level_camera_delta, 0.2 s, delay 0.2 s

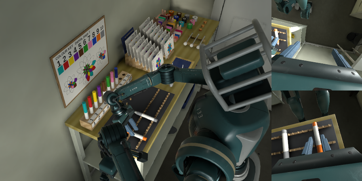R -7 983 719, 50 82 -27, -47 -1 -88, 28. L -59 763 391, 0 100 0, -47 0 -88, 110. Base. Camera 1022, 0 70 71, 100 0 0

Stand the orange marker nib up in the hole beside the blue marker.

R499520499500499500472 L500500500 B500500500
